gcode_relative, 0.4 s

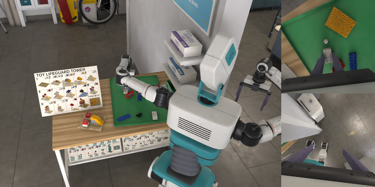R 330 -174 303, 0 0 -100, 0 -100 0, 128. L 326 687 23, -10 -6 -99, 48 -88 0, 31. Base. Camera -912 -221 1246, 65 41 -64, 54 -84 2

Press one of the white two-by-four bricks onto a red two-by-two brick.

T2 G91 G1 X-2.6 Y-0.1 Z7.3 A0.0 B0.0 C0.2 S20.3
